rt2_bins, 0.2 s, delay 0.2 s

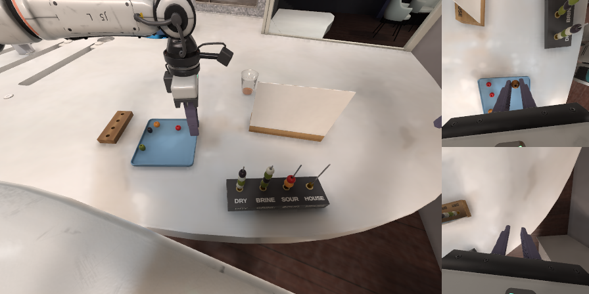R 599 -395 177, 0 0 -100, -24 -97 0, 30. L 435 213 118, 0 1 -100, -91 -42 -1, 23. Base. Head 20 51. Camera 142 26 443, 60 22 -77, 34 -94 0

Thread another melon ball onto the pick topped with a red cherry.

0 128 128 128 128 128 128 195 123 93 139 128 128 128 221 128 128 128 128 128
